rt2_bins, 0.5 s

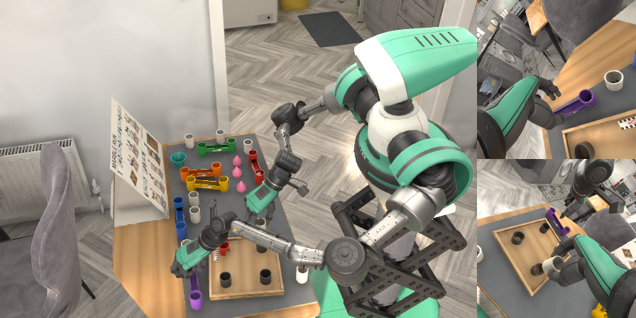R 439 15 857, 0 -1 -100, 94 34 0, 26, tips 15 26 124, 24 66 125, 6 68 125, -10 43 56, -22 41 51. L 666 113 822, 0 0 -100, -100 -1 0, 38, tips 15 -20 124, 24 -73 126, 6 -73 125, -10 -40 66, -21 -39 59. Base. Camera 647 967 1942, -12 -76 -64, -98 19 -4

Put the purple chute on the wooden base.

0 128 129 122 128 128 128 225 128 123 130 129 131 129 128 131 129 128 128 128 128 128 128 128 128 128 128 128 128 155 128 128 128 128 128 128 128 128 128 128 128 128 128 128 128 128 128 128
